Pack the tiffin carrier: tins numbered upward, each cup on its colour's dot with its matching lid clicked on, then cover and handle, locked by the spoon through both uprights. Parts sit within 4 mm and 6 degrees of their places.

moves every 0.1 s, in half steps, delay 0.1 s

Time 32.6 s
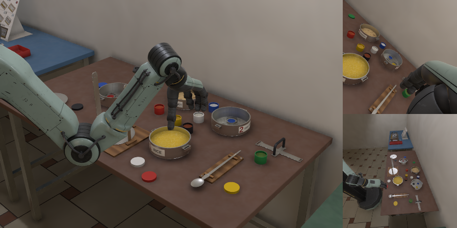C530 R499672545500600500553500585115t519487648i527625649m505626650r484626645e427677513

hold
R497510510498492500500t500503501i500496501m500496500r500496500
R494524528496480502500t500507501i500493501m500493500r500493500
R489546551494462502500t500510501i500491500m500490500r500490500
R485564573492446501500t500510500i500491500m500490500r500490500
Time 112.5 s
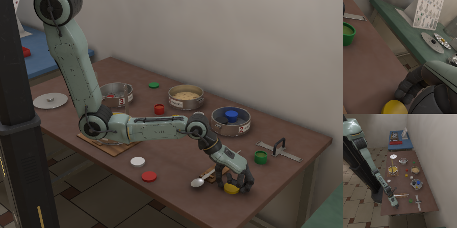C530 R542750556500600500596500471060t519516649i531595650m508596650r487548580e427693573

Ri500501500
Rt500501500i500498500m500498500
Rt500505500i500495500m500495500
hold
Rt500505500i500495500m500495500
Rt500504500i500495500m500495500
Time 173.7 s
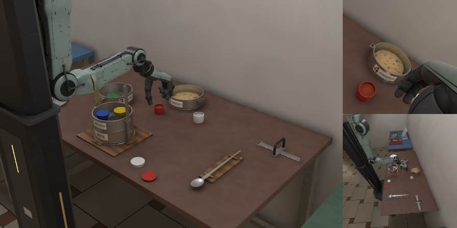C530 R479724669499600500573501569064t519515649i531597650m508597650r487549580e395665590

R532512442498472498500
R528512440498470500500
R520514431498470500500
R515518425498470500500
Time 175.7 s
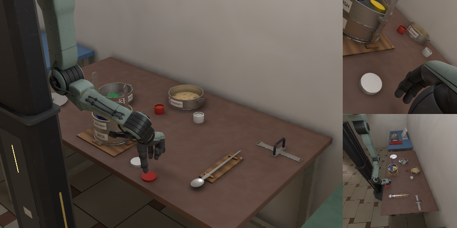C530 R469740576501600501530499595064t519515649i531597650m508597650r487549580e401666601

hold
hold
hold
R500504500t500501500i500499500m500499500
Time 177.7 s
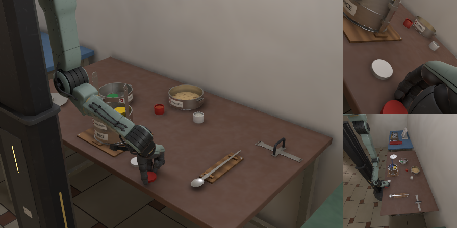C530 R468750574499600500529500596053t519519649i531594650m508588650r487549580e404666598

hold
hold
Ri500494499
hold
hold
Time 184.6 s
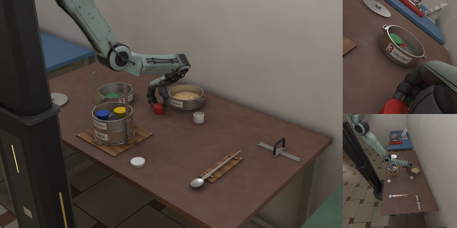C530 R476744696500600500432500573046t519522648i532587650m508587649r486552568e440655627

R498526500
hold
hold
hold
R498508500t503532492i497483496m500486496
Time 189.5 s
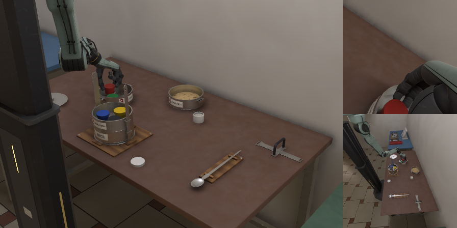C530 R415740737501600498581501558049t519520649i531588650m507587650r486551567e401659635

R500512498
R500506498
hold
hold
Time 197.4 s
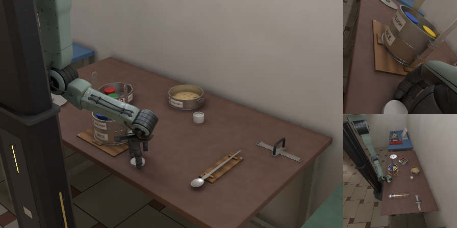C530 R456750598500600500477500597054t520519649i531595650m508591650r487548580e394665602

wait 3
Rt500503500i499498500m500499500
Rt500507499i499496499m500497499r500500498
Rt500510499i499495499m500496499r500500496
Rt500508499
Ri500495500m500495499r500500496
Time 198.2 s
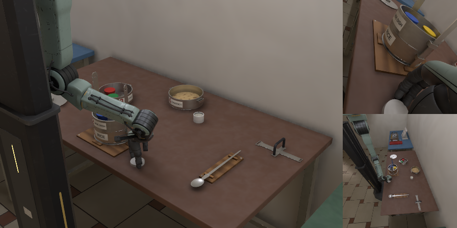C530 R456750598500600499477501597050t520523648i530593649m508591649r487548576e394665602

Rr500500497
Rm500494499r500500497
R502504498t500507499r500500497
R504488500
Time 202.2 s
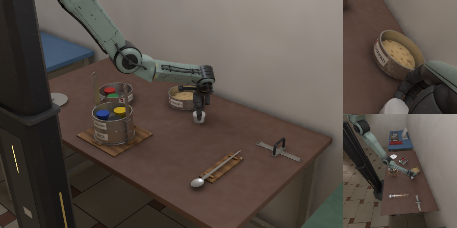C530 R520744675500600498504502600046t519524648i531589649m507589649r486551568e451652616

R498524500
R496526500t504538489i498483497m500481495r500501500
R496524500
R496524500
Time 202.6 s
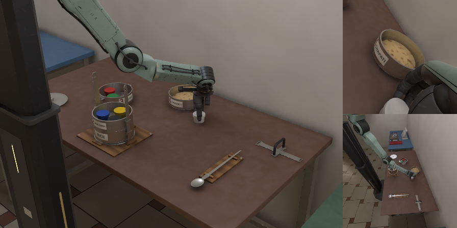C530 R520745675500600499504501600046t520523648i532589649m508588649r486552568e452652617

hold
hold
R496508498t503535490i497485497m500483495
R496494498t502528493i498489498m500487497r500500499
R496484500t501522496i498491499m500489498
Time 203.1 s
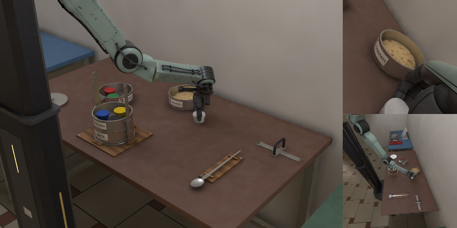C530 R520744675500600498503502600047t520523648i532589650m507589650r486552567e451653616

R498474500t501518497i499493499m500490498
R498480500t501515497i499494499m500491498
Rt501514498m501492498
Rt500512498i499495499
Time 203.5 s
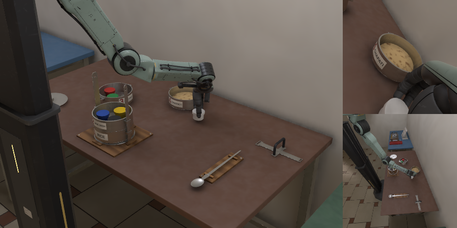C530 R519741675500600498503502600048t520523649i532590650m507589650r486552567e449654616

R502500500t500511498m500493498
Ri499496499
Rt500511499
R500498500i499496500
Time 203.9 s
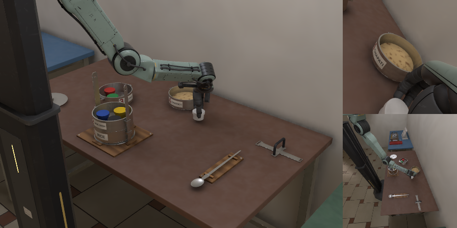C530 R520741675500600498503502600048t520522649i531590649m507589650r486552567e449654615

Rt500510499m501494499
hold
hold
hold
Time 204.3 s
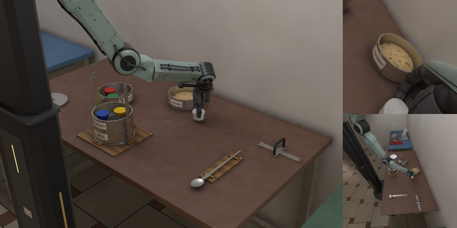C530 R520741675500600498503502600049t520522649i531590650m508589650r486552567e449654616

R481492511500498500500i499497499
R460482524500494500500
R435470540500490500500
R417462553500488500500
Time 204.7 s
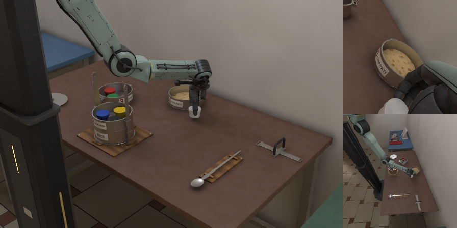C530 R509736682500600498498502600049t520522649i531590650m508589650r486552567e442657615

R404460560500486500500
R400460564500486500500
R400466566502482502500
R399474570502478502500
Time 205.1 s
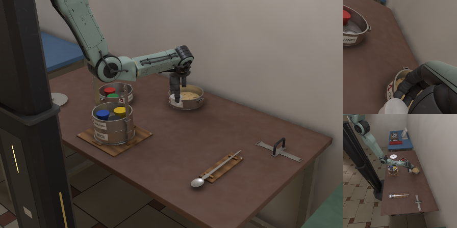C530 R490728694501600498488502599049t520522649i531590650m508589650r486552567e429661616

R399484572500476502500
R401488576500474502500
R399492576502472502500
R399494576502472502500
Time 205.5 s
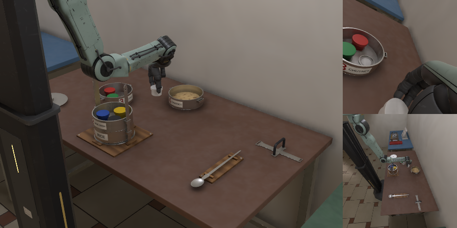C530 R468725711501600498468502595049t520522649i531590650m508589650r486552567e424661620

R397496572502478502500
R395500570502482502500
R398506564502486502500
R404510558502488502500
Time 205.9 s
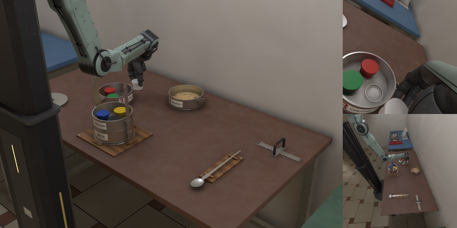C530 R445725726501600498455502589049t520522649i531590650m508589650r486552567e421660627

R423516545502492502500
R448516531502494502500
R475510514
hold
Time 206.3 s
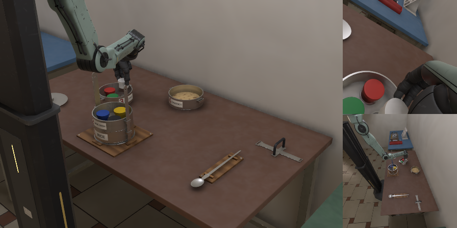C530 R433728733501600498451502587049t520522649i531590650m508589650r486552567e418659631

hold
hold
hold
R500522500504500498500
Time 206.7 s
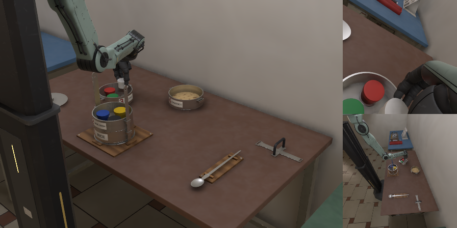C530 R433729733501600500451501587049t520522649i531590650m508589650r486552567e418659631

R500546498508500497500
R500556498
R500552498504500498500
R500540500
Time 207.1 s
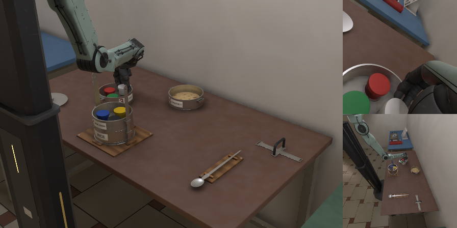C530 R433739733502600503450498587049t520522649i531590650m508589650r486552567e419659631

R500526500
R500510500
R500504498
hold
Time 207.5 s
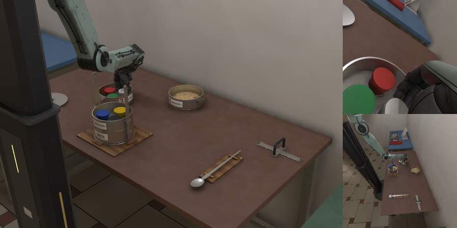C530 R433743733503600504450498587049t520522649i531590649m508589650r486552567e419659632

hold
Rt500505499i500499500m500497499
Rt500499500i500499500m500499500
Ri500501500m500501500
Rt500499500
Ri500501500m500501500
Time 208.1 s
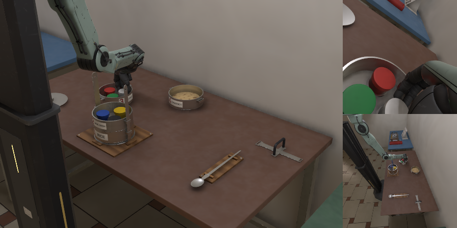C530 R433743733503600504451498587053t520520649i532592650m508591650r486552567e419659632

Rt500499500i500501500m500501500
Rt500497500i500503500m500503500
hold
Rm500502500r500499503
Ri499500500r500498505
R500492500i500499500
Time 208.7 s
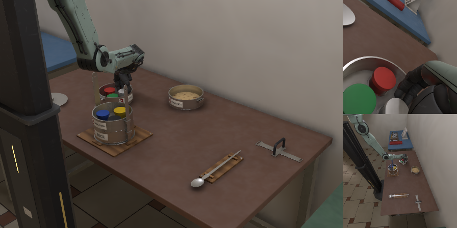C530 R433743733503600504451498587057t520518649i531595650m508594650r486551568e419659632

R500476500i500499500
R500460500r500499503
R500448502r500499505
R500448500r500499506
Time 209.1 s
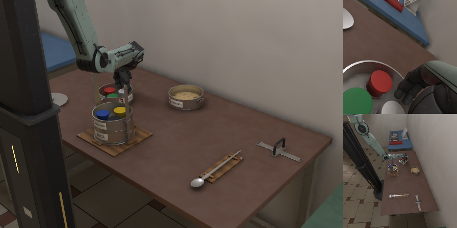C530 R433736733503600504451498587058t520517649i531594650m508594650r486549573e418660630

R500458500t500501500
R500474500r500500503
Rr500500502
R500498500
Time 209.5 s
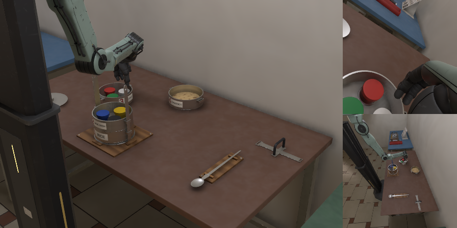C530 R433728733503600504451498587057t520518649i531594650m508594650r486549579e417660628

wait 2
Rt500499500i499502501
Rt500493501i499510502m500505500r500498506
Rt500482501i498516502m499515501r499501528
Rt500474499i497524499m498525500r498533558
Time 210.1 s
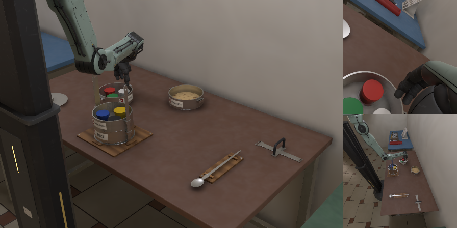C530 R433728733503600504451498587067t520514650i530601651m508597650r486547584e417660629

Rt500477497i497521497m497525499r498566556
Rr499564532
Rr500539506
Rt500498500r500518498
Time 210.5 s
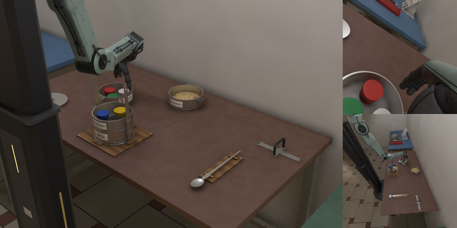C530 R433728733503600504450498587115t520487647i527625649m505625650r484615647e417660629

Rr500511498
R496500500498498500500t500508502i500495501m500498500r500500499
R484502499492486498500t500512501i500491501m500494500r500493500
R468502500486470495500t500514501i500489501m500491500r500489500
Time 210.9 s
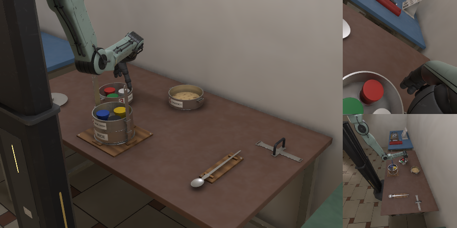C530 R432728733503600502449499586113t520491649i527622650m505624650r484621645e418660630

R446504501481452491500t500511500i500490500m500490500r500490500
R432506498479440487500t500510500i500490500m500490500r500490500
R424506495479434481500t500510500i500490500m500490500r500490500
R422506493484432475500t500511500i500490500m500489500r500489500
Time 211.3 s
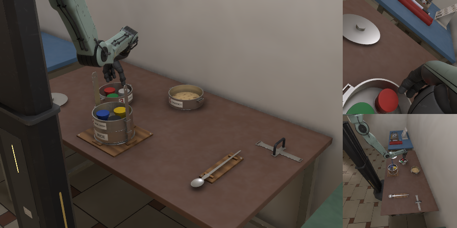C530 R420730732513599491421516559084t520507649i527607650m505611650r484608645e416655643

R422506493488434473500t500511500i500490500m500489500r500489500
R428506492492438475500t500509500i500490500m500489500r500489500
R444504493495452482500t500509500i500489500m500490500r500490500
R462504494497468488500t500508500i500489500m500490500r500490500
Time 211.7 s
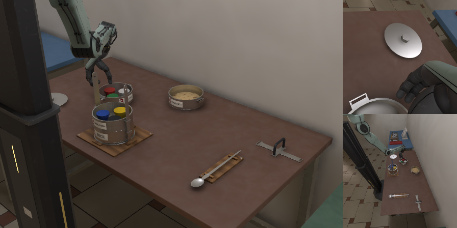C530 R405731730537593495408537514057t520519649i527594650m505597650r484593646e407652650

R482502497t500509500i500489500m500489500r499489500
R496500500498496500500t500509500i500494500m500489500r499495500
Rt500503500i500494500m500494500r500495500
Rt500504500m500495500
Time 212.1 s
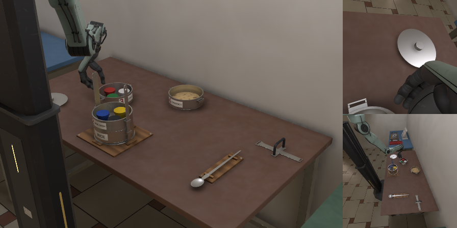C530 R402731730541591498409541503034t520530649i527582650m505583650r483583646e405651651

Rt500501500i500498500m500499500r500497500
Rt500506499i500497499m500498500
R502510498t500502500i500499500m500498500
R502526496502502500500t500505499i500497500
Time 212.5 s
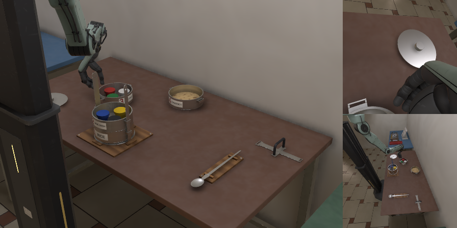C530 R402733730540591498409540504026t520534649i527578650m505580650r484579646e405651651

R500538498t500499500i500501500
R498542498
R498534500
R500526500
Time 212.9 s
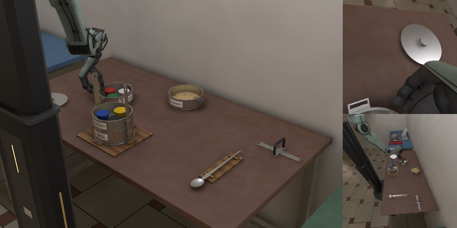C530 R402741730540591498409541504026t520534648i527579650m505579650r484579646e405650653

R500516500
hold
hold
Rm500499500r500499500
Rt500504500i500497500m500496500r500496500
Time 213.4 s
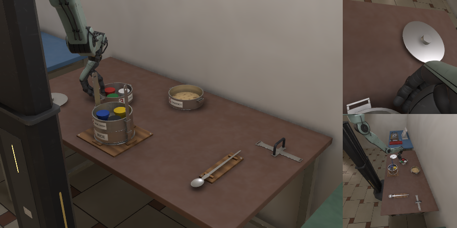C530 R402743729540592498409540505026t520534648i527579650m505579650r484579646e405649653

Ri500496500m500495500r500495500
Rt500504500i500496500m500495500r500495500
Rt500504500i500496500m500495500r500495500
Rt500504500i500496500m500495500r500495500
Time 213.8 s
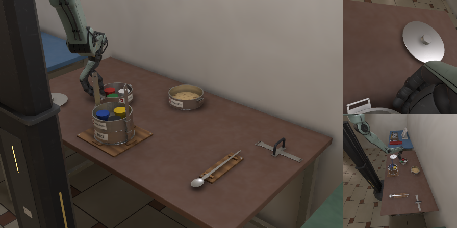C530 R402743729540592498409540505016t520538649i527574650m505573650r484573646e405649653

Rt500504500i500495500m500495500r500495500
Rt500504500i500495500m500495500r500494500
Rt500504500i500495500m500495500r500494500
Rt499504500i500495500m500495500r500495500
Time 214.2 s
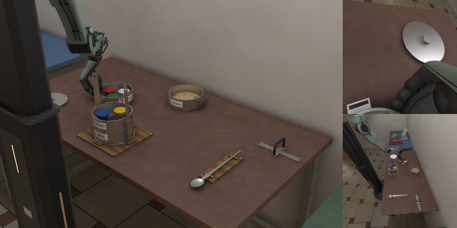C530 R401743729540592498409540505004t520544649i527567650m505566651r483565646e405649653

Rt499504500i500495500m500500499
Rt500502499i500499499m500498499r500497500
Rt502516494i500492496m501494497r500497500
Rt504529487i499484493m501490496
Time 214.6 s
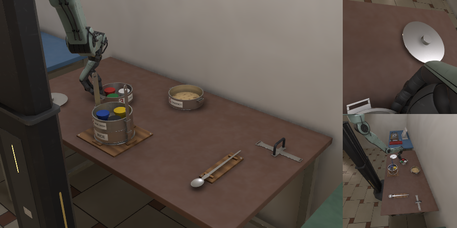C530 R402743729540592498409540504000t520546648i527565649m505566650r483561646e405649653

Rt505535483i499481491m501488494
hold
hold
R500484500m501488494
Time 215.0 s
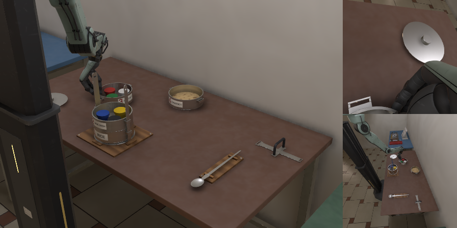C530 R401743729540592498408540504000t520547647i526565649m505566650r484560646e405649653

R502468500t504532485
R500458500
R500452498
R500454500
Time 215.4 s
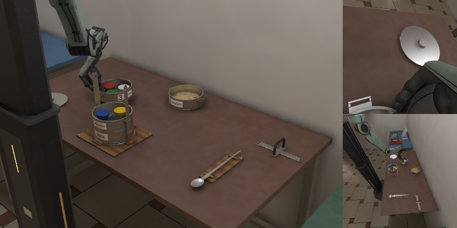C530 R402735729539592499408539504000t520547648i526565649m505565650r484560646e406651650

R500466502
R500482500
hold
hold
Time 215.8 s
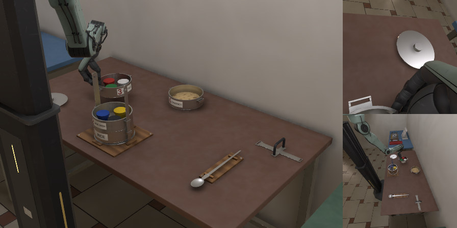C530 R402730729539592498408539505000t520548647i526565649m505565650r484560646e406652649

R504484504500506498500
R509466509500514496500
R515448511500524496500
R519436513500530498500
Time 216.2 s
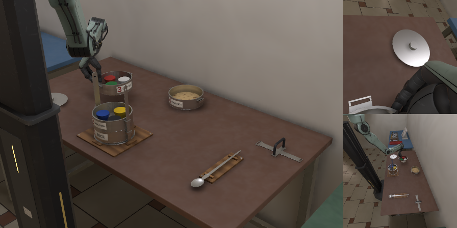C530 R404722731539592493410540517000t520548647i526565649m505565650r484560646e406652649

R523428515500534500500
R525426518498536498500
R525426518498534498500
R523428517500534498500
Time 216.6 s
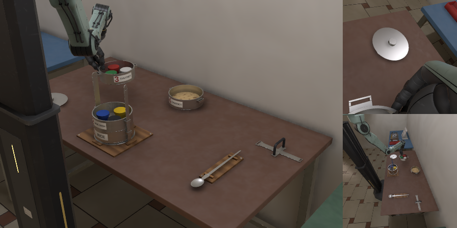C530 R409708734536592484416539537000t520548647i526565649m505565650r484560646e409651651

R523428515500534498500
R527428516498534498500
R531424516498536498500
R533422516498534500500
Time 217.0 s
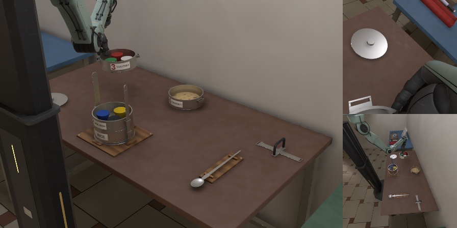C530 R415692737530592476429539559000t520548647i526565649m505565650r484560646e412648655

R535422516500534500500
R537422516500534498500
R539422514498534498500
R537426514498532498500
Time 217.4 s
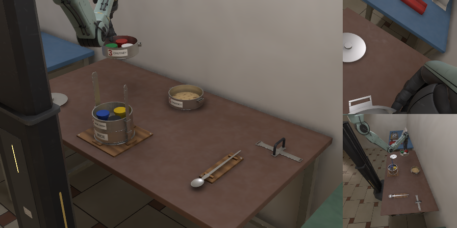C530 R424673741521593469449538577000t520548647i526565649m505565650r484560646e416644660

R529442512498526498500
R520458507498518498500
R510478505
hold
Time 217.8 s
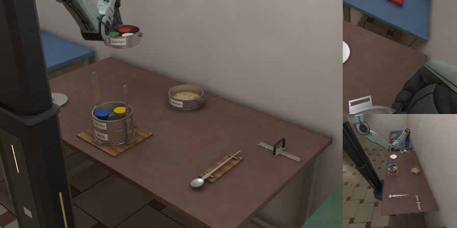C530 R427666743517593467458538583000t520548647i526565649m505565650r484560646e418640664

hold
hold
hold
hold
